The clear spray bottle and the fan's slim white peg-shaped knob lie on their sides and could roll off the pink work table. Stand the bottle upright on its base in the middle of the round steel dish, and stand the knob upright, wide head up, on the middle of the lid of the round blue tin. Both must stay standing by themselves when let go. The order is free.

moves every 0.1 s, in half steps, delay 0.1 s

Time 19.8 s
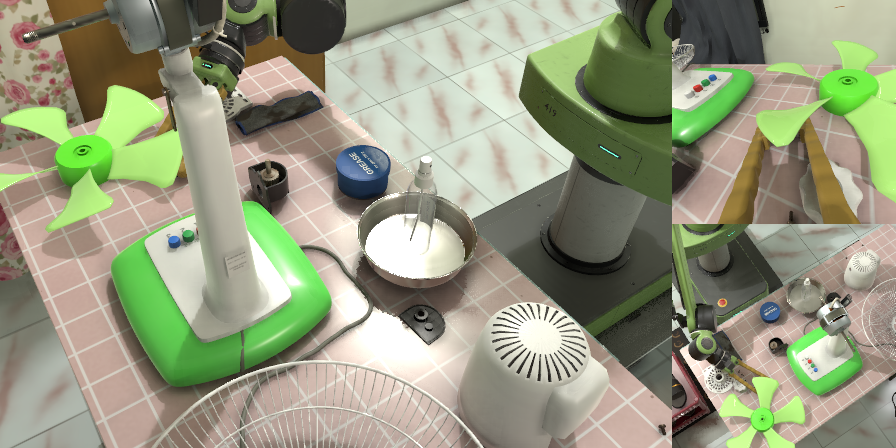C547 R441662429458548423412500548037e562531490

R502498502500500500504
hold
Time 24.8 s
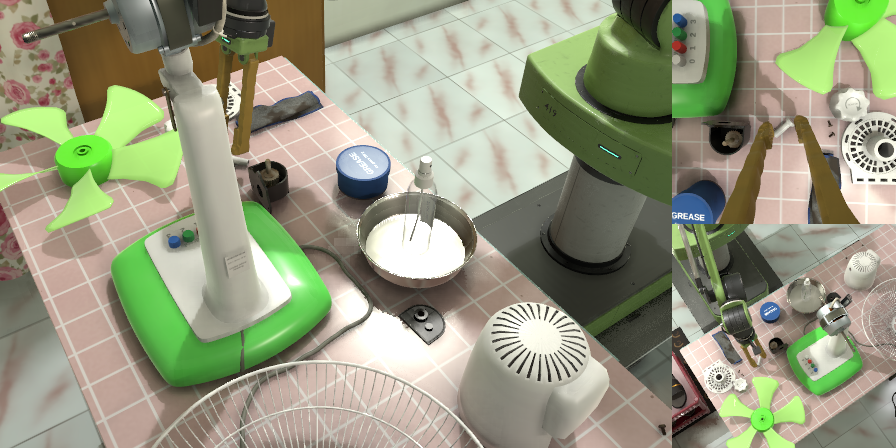C547 R465655435482597482431500573030e590515482

R500492504510536488500
R500494504510534486500
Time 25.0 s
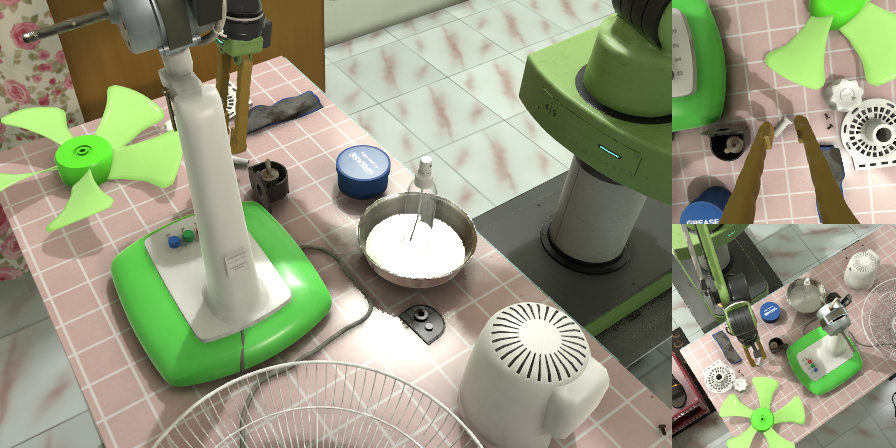C547 R464655435484598489442500581030e589516481

R500492504510534484500
R498494504508536484500
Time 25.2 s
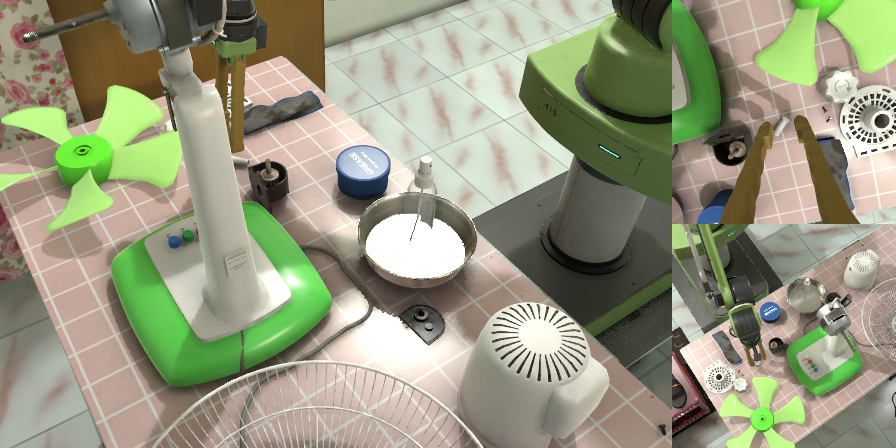C547 R464654435489599494452500588030e588517479

R500494504506536484500
R502492502506536484500
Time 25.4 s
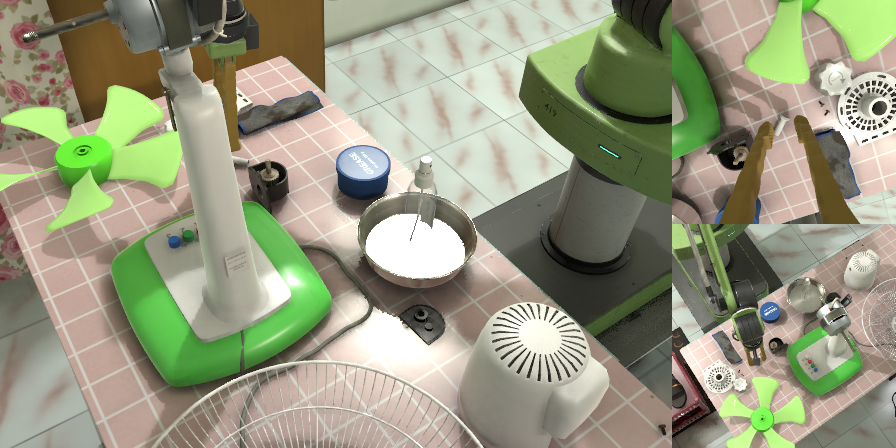C547 R464654436494600498464500593030e585518478

R502492502506534482500
R500494502504534482500
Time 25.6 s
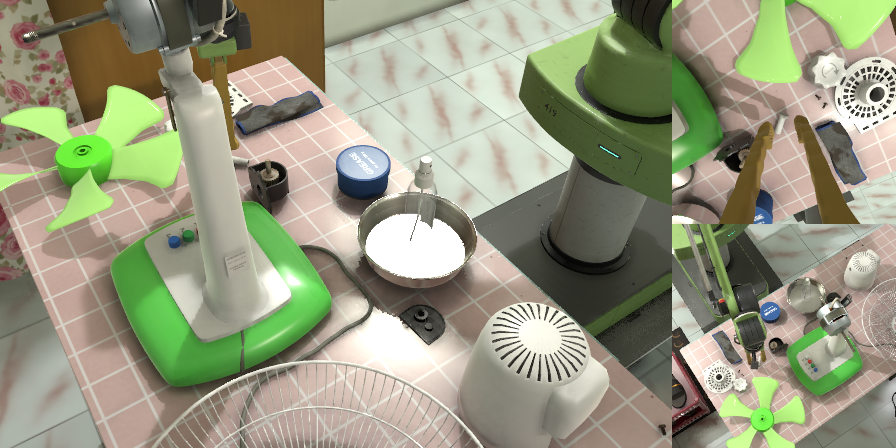C547 R464653436500600500477500597030e583519477

R500494502502536482500
R500492502502536484500
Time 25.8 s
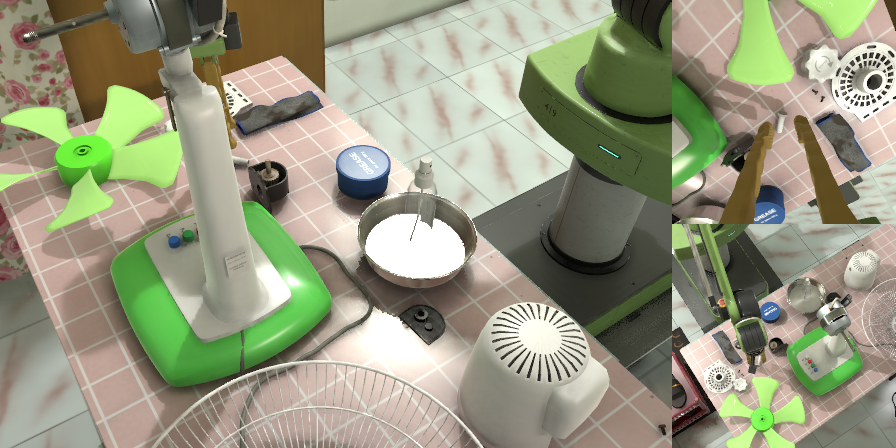C547 R464653436507600501489500599030e580521477

R500492502500534484500
R500492502498534482500
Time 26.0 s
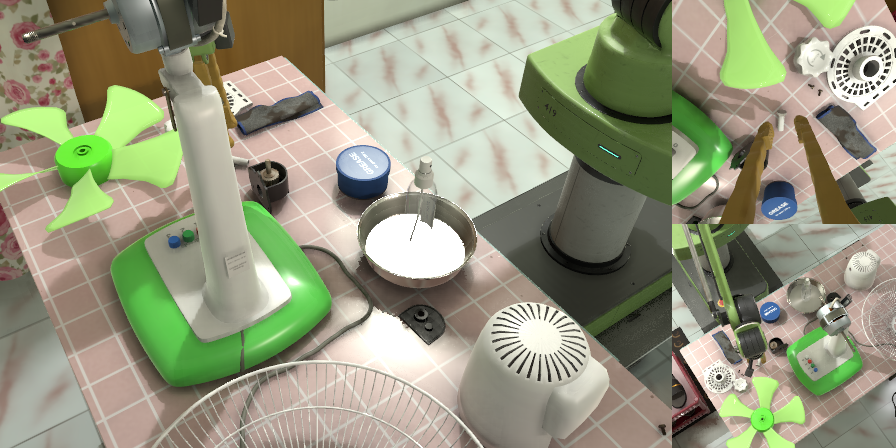C547 R464652436512599500502500600030e577523476

R500494502498534482500
R500494500498528486500
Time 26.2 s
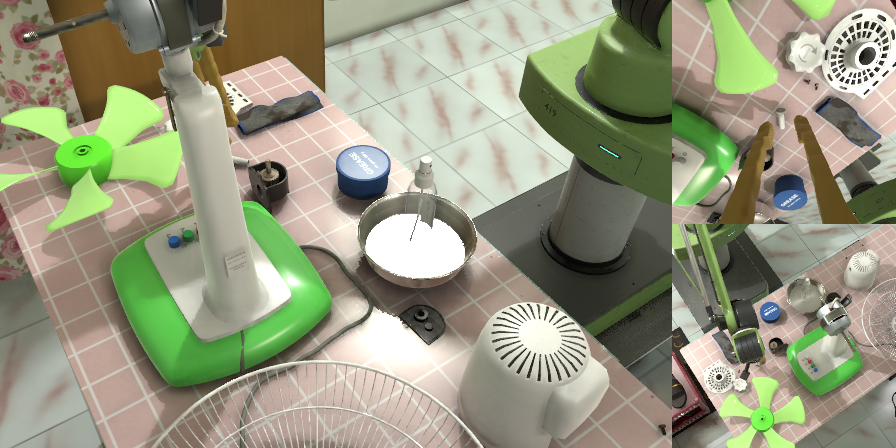C547 R464652436519598497515500599030e574524476

R500494500498522490500
R502494500498516492500
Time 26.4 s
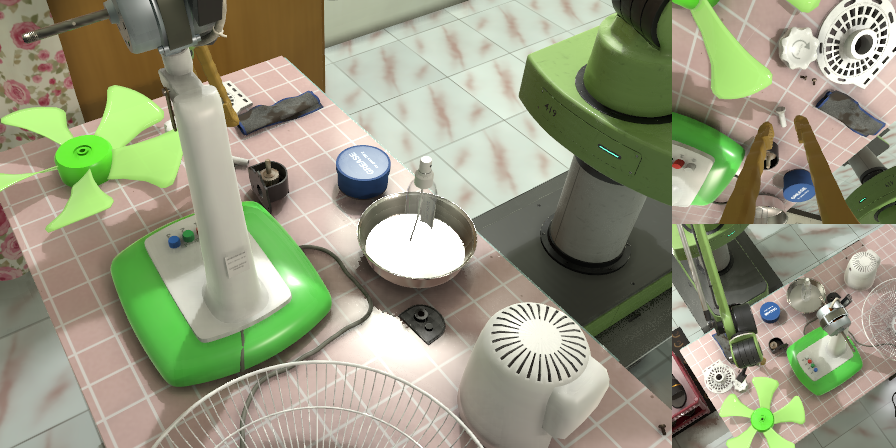C547 R464652436523597495524500597030e572526477

R502496500498512494500
hold
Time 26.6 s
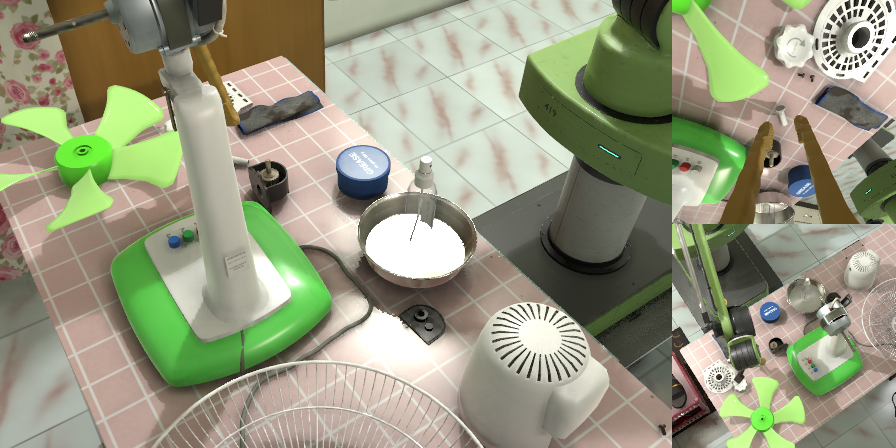C547 R464651436525596493529500596030e571526477

hold
hold
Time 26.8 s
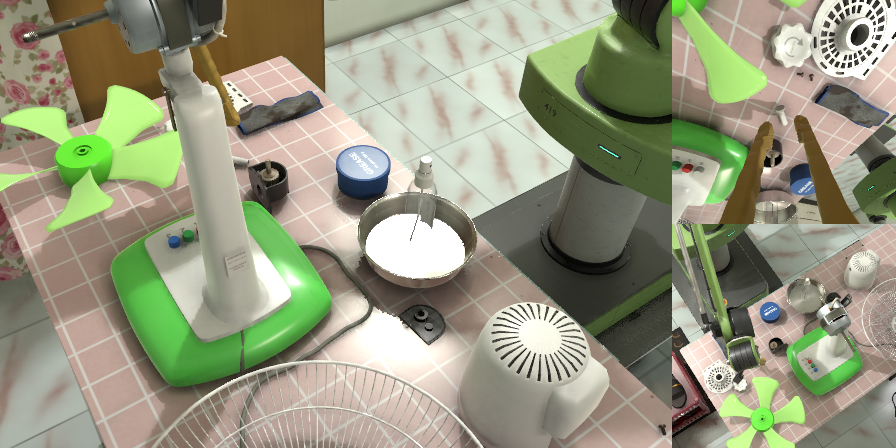C547 R464651436526596492531500595030e570527477

R500520500498496500500
R500540498498492500500
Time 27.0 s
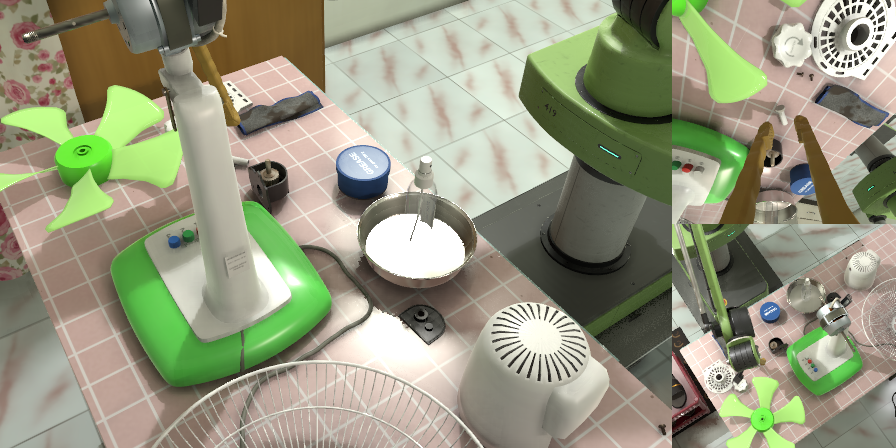C547 R464652436526596492531500595030e570527477

R498544498500492500500
R502532498500494500500
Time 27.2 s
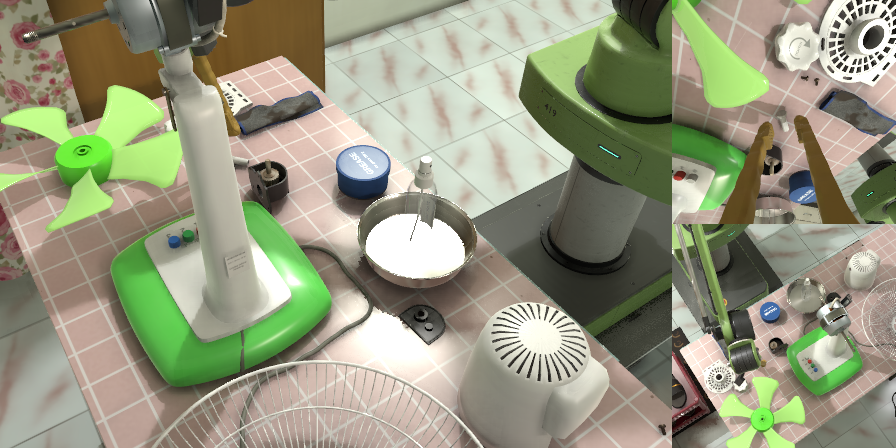C547 R463657436526596492528500596030e568528477

R502526500500496500500
R500524502
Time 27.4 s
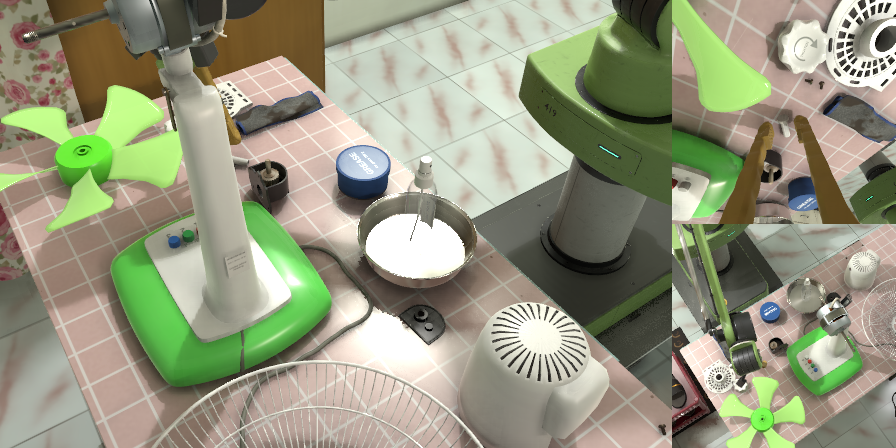C547 R464660435527596493526500597030e567530476

R500512502
hold
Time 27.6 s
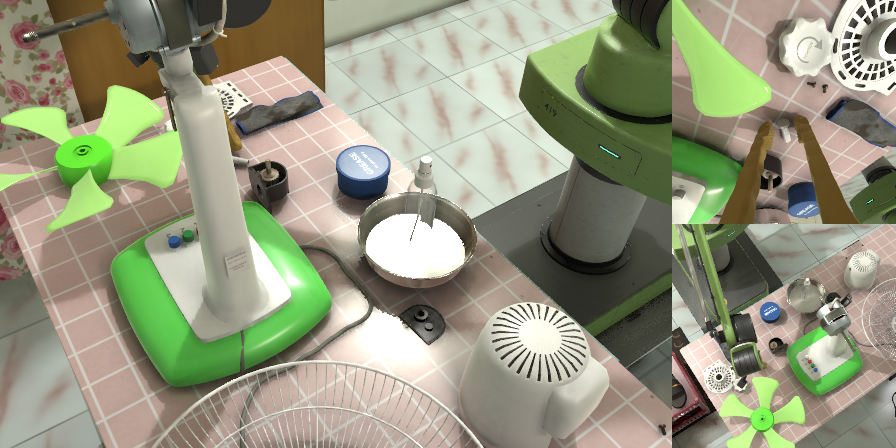C547 R463663435527596493525500597030e565531475

hold
hold
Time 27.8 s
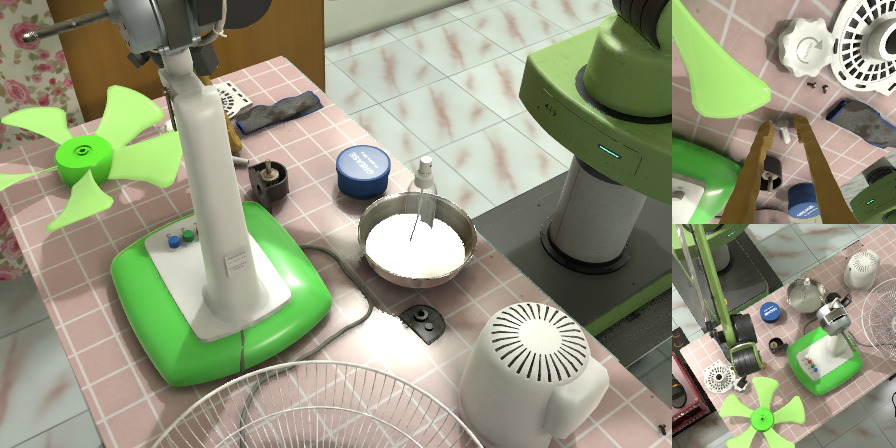C547 R463663435527596493525500597030e565531475

R502498500500500500470
hold
hold
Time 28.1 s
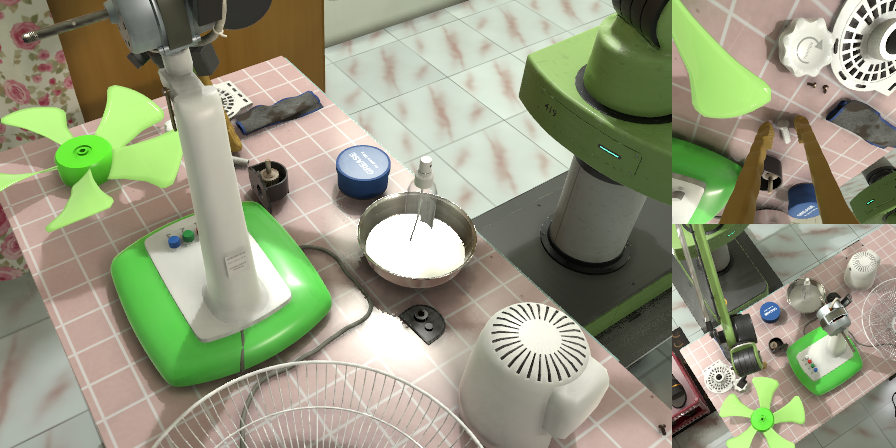C547 R464663435527596493525500597030e565531475

hold
hold
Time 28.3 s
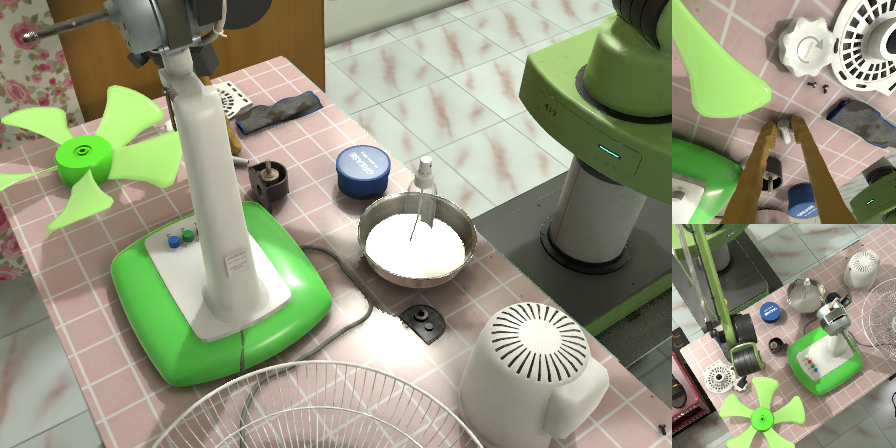C547 R464663435527596493525500597017e565531475

hold
hold
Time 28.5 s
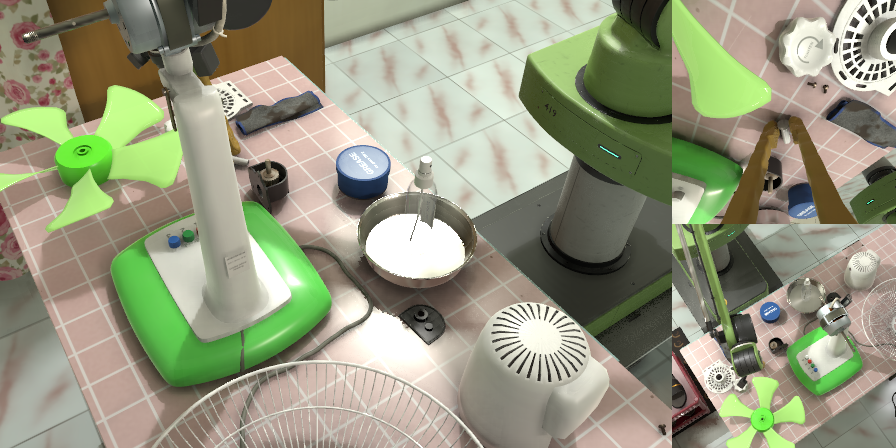C547 R464663435527596493525500597014e565531475

hold
hold
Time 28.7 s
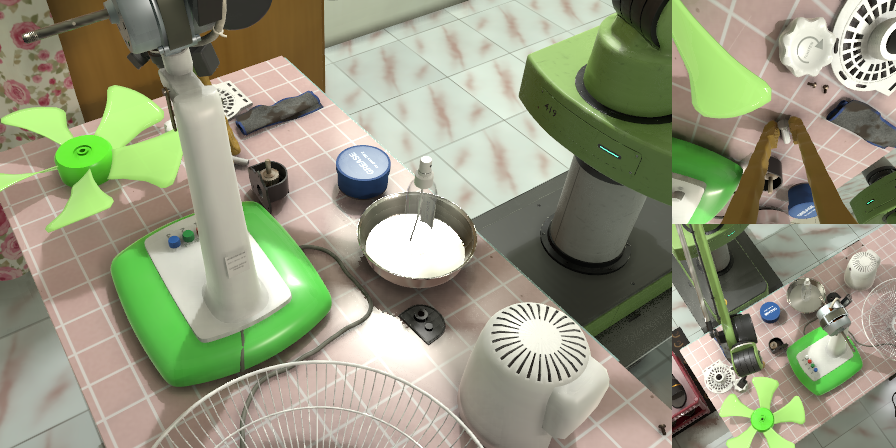C547 R464663435527596493525500597014e565531475

hold
R500472502502498510500
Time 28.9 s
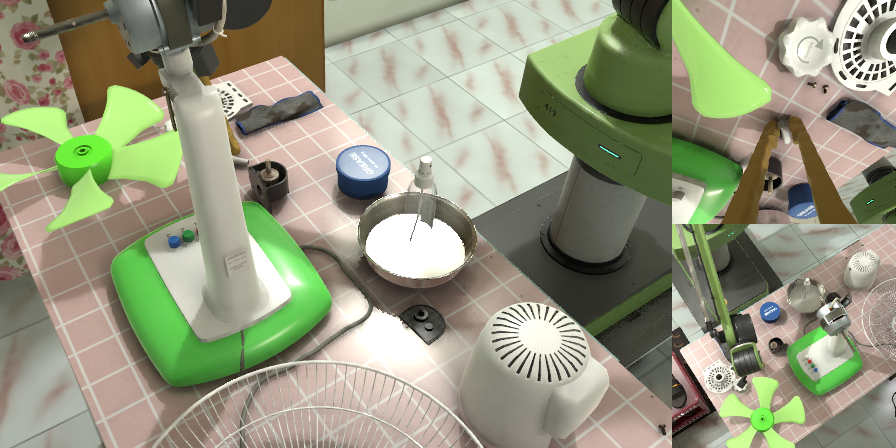C547 R464663435527596493525500597014e565531475

R502444502506496520500
R508418500508494528500
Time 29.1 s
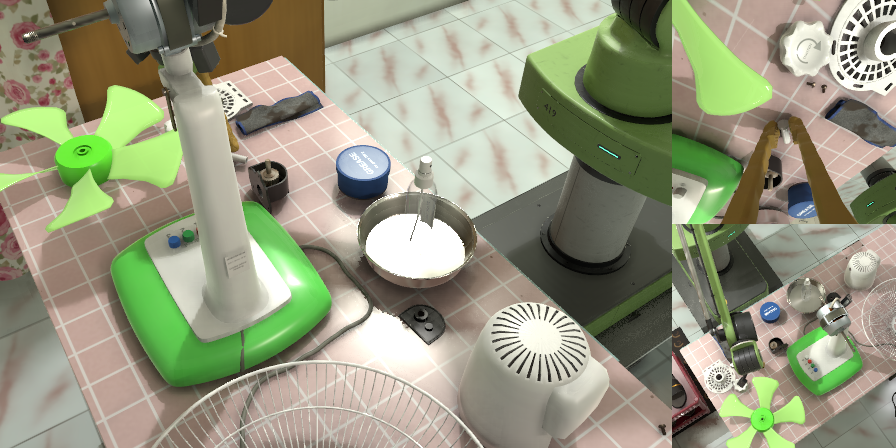C547 R463660436523597494525500597014e567530476

R508416500511494534500
R520428498511494538500
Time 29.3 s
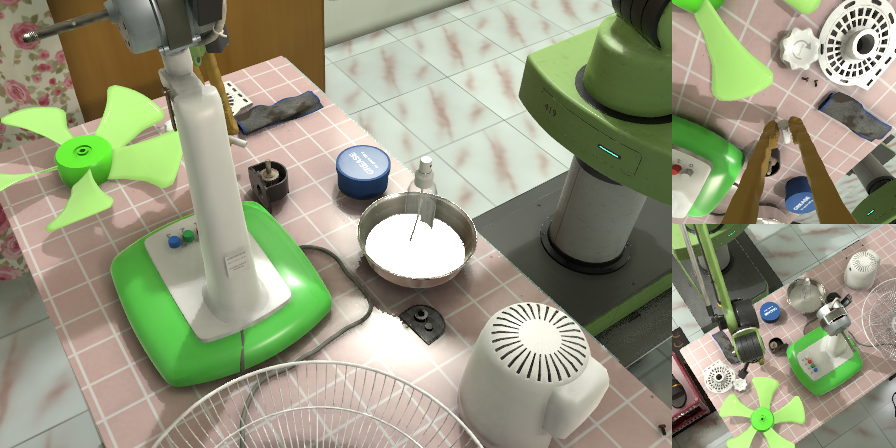C547 R464651435513599498523499597014e575524476

R532452496511494538500
R544474489511492538500
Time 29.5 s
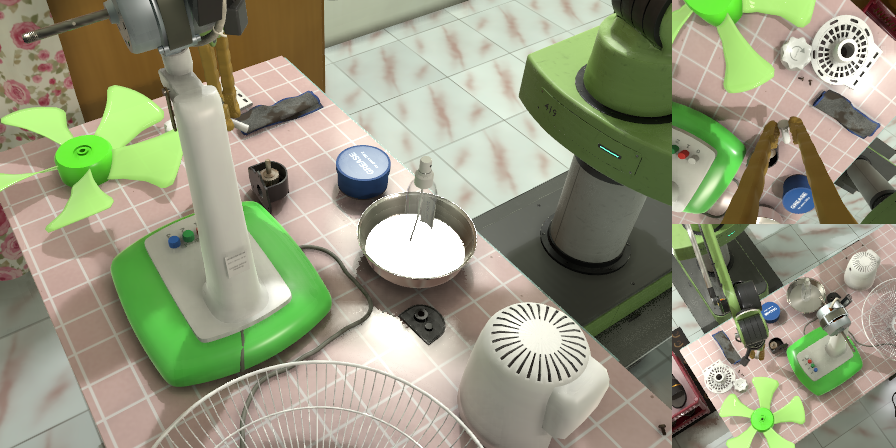C547 R466645435499600502521498598014e585518478

R550486489511492538500
R552490489509494538500
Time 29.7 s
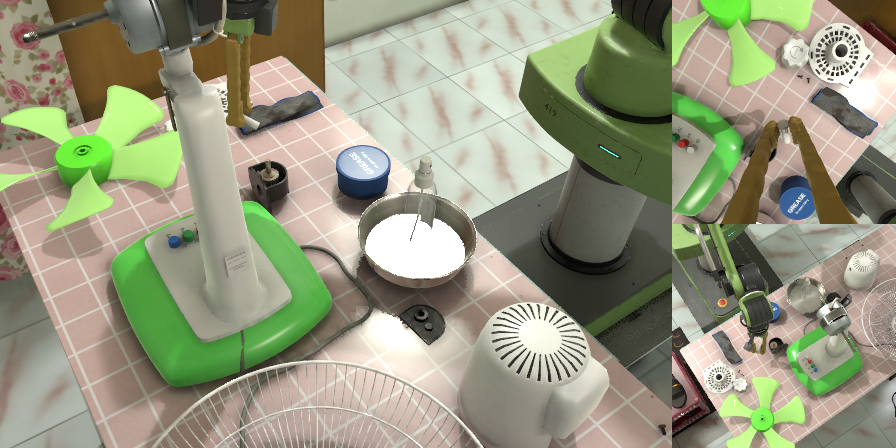C547 R471643434485599506518497598014e595514479

R554490489507494538500
R554492489507494538500
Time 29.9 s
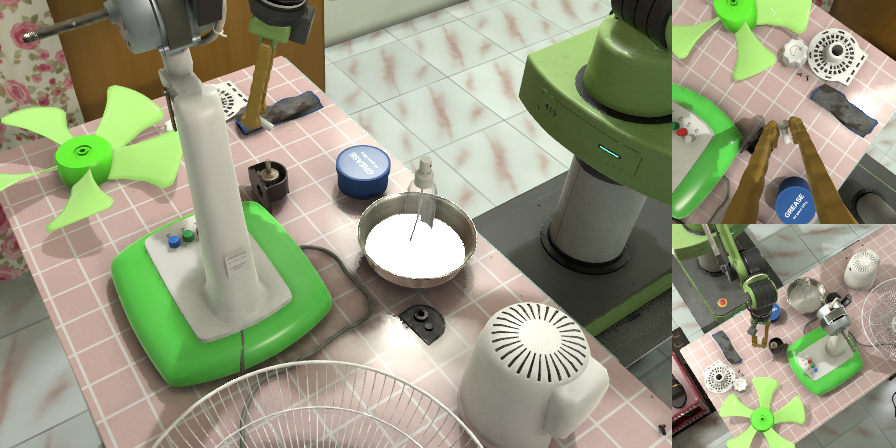C547 R476642432472596508517496599014e605510480

R554492489507494538500
R552490489507494538500
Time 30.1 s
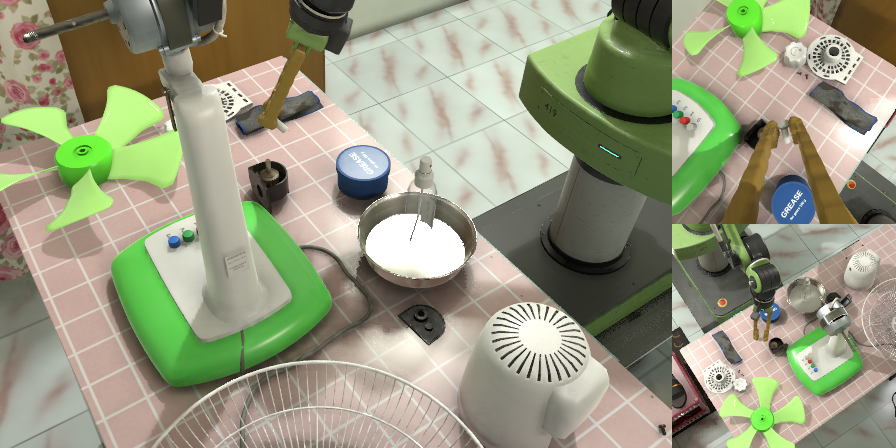C547 R482641431458590510515496599014e613508483

R554490489507494538500
R554490487507496538500
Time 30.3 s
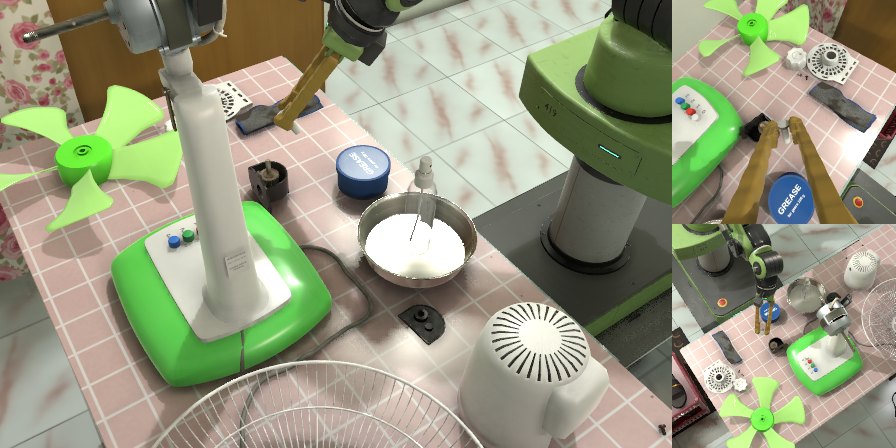C547 R487640430446583511514495599014e620507484

R554490487505496536500
R554490489503494536500
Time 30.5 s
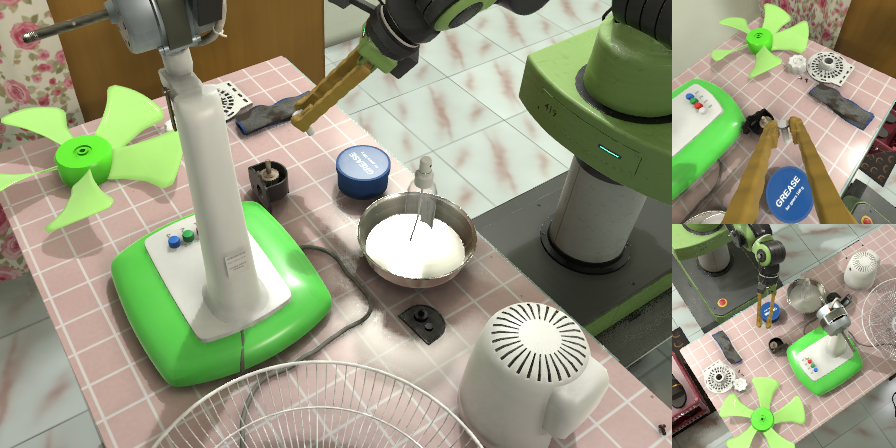C547 R493639428435575512513495599014e624506486

R554490489503494538500
R556496487505496538500
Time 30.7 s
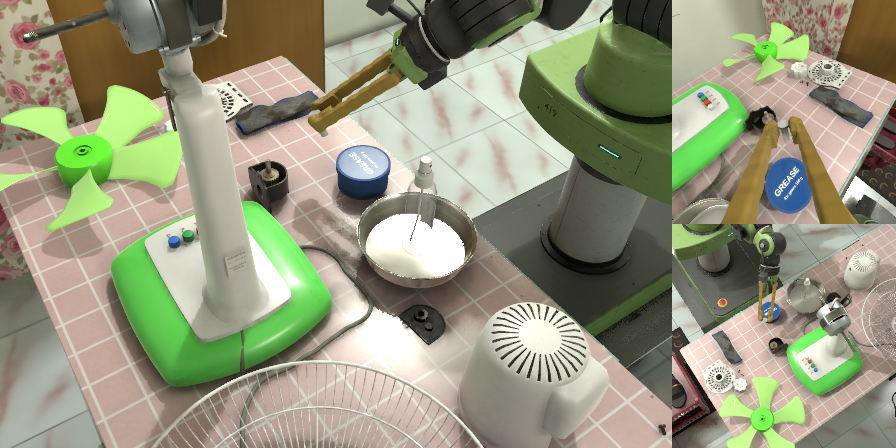C547 R498639427425565512511495599014e627505487

R554504487505496536500
R550514489502496532500
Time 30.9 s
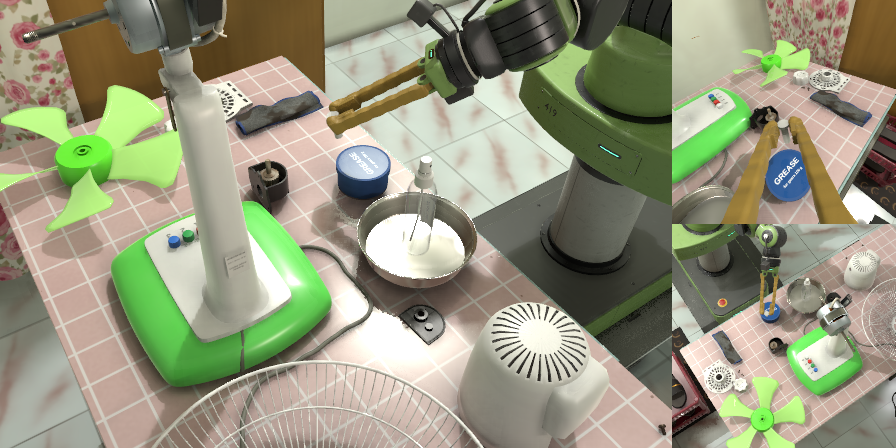C547 R504639426416553511510495599014e627506485

R544520489500498526500
R532520492500498518500
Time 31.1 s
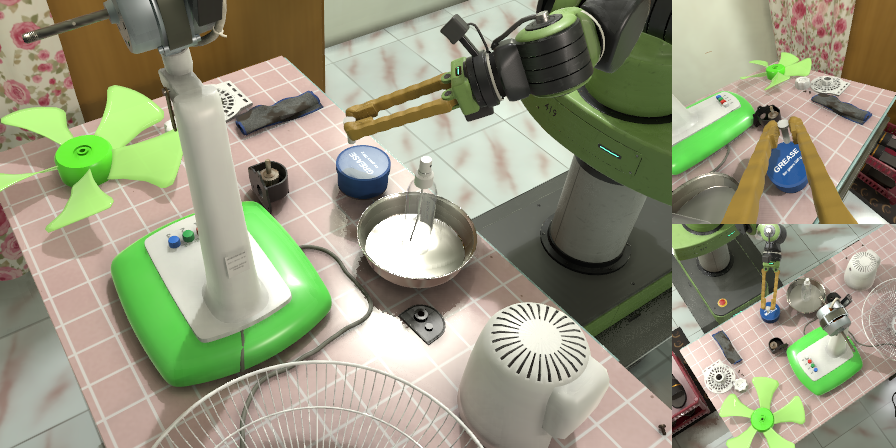C547 R509641425410543510509496600014e624507480

R522514496500500512500
R512506500500500506500
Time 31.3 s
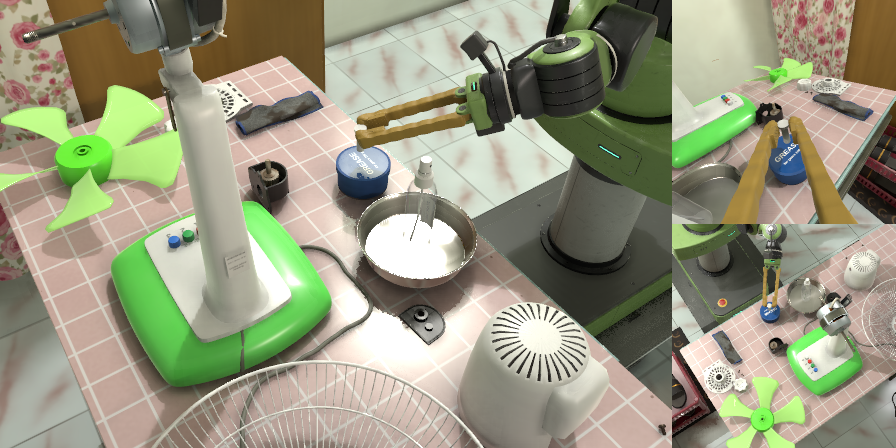C547 R512643424408537509509496600014e620508473

hold
hold
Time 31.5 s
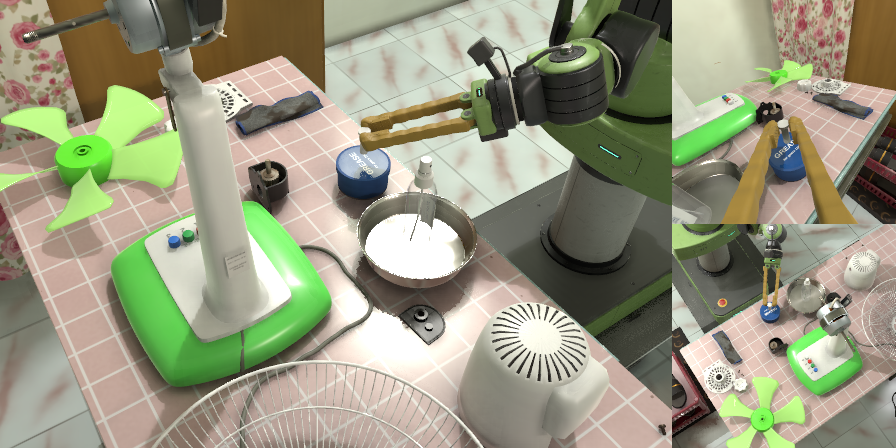C547 R513643424407535510509496600014e618509469

hold
R502510500
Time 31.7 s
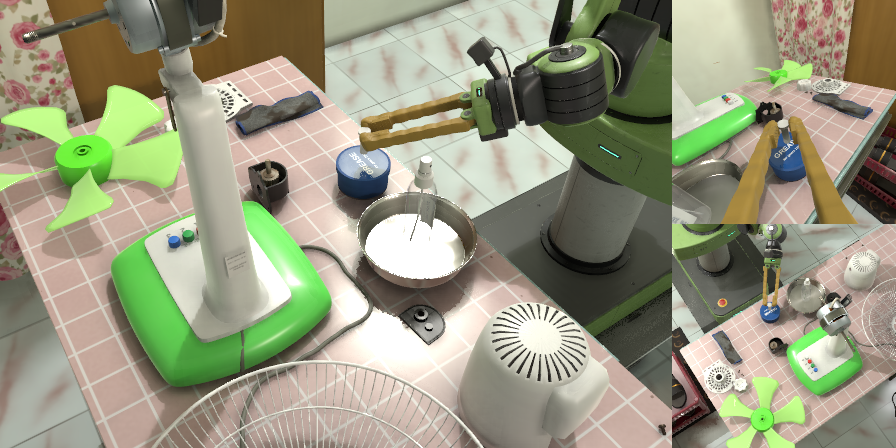C547 R513643424407536510509496600014e618509469

R504522502
R502524500
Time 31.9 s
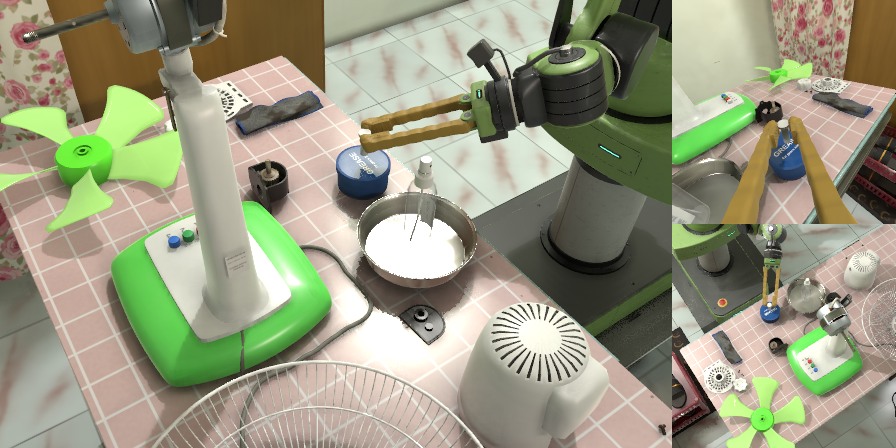C547 R513645424407536509509496600014e617510468

R502518500
hold
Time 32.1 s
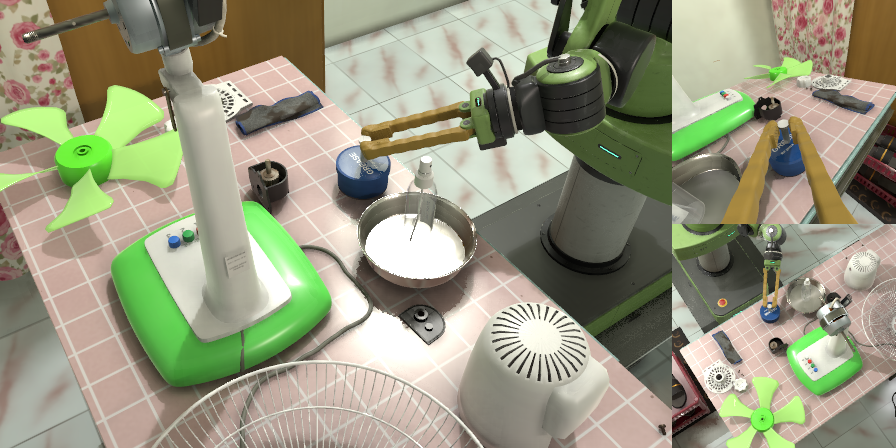C547 R513648424407535509509496600014e614511465

hold
hold
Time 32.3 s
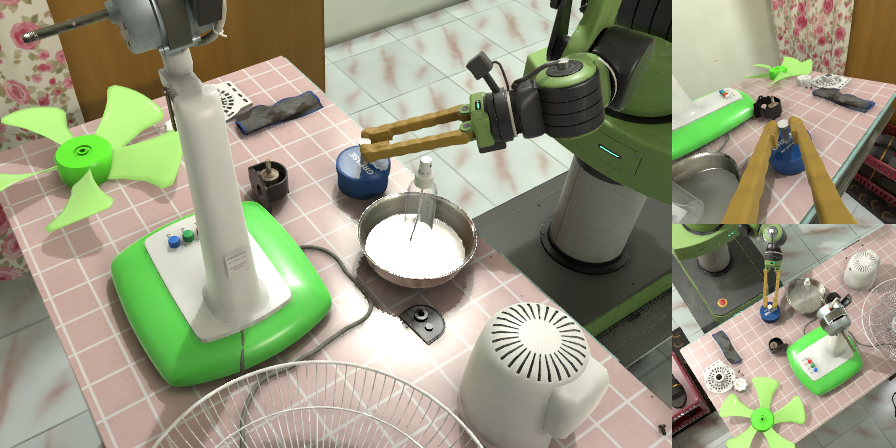C547 R513648424407535510509496600014e613512463

R502500502500500500526
hold
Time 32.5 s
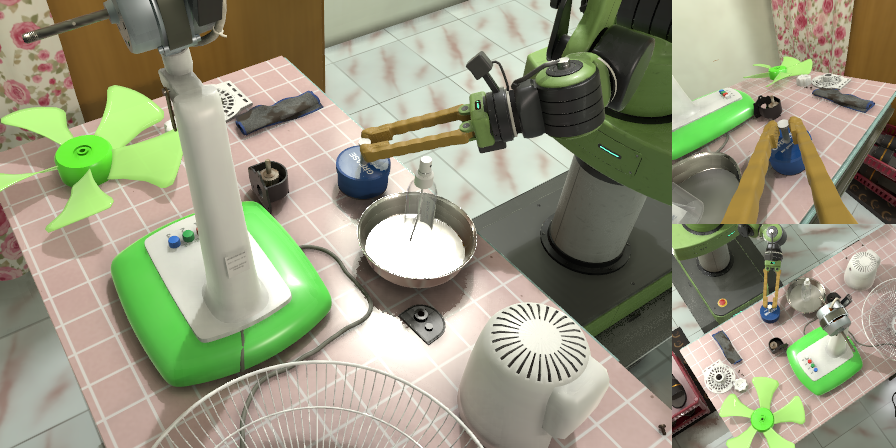C547 R513648424407535510509496600014e613512463

hold
hold
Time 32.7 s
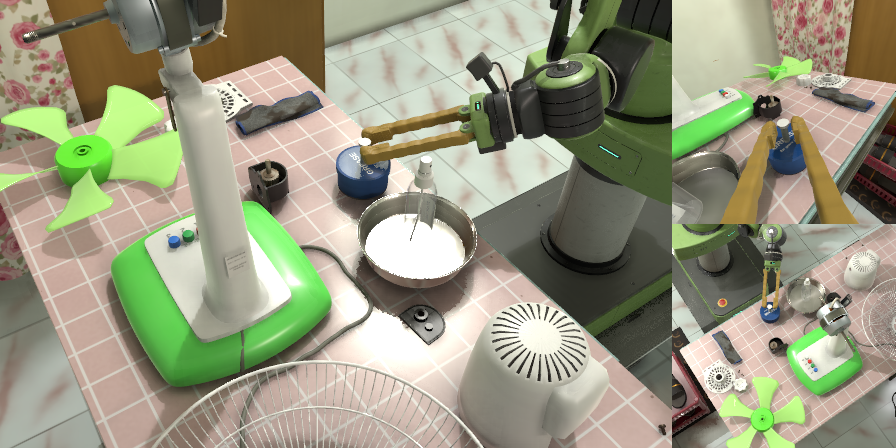C547 R513648424407535509509496600024e613512463

hold
hold
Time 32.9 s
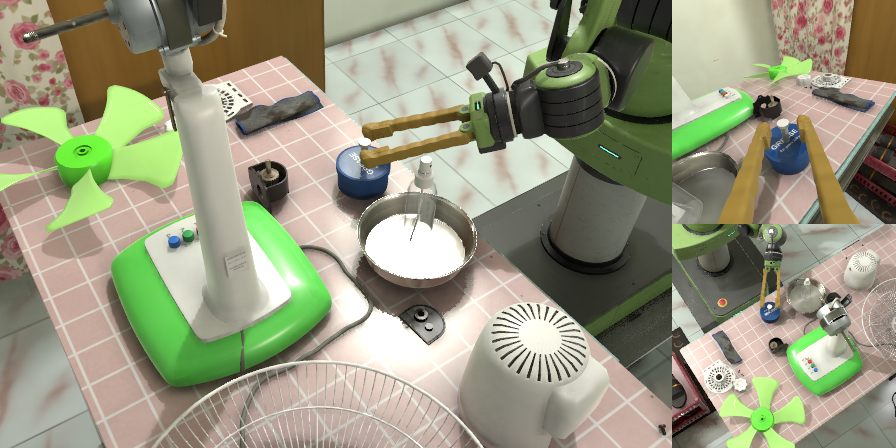C547 R513648424407535510509496600040e613512463

R510490500498498496500
R524476500496492490500
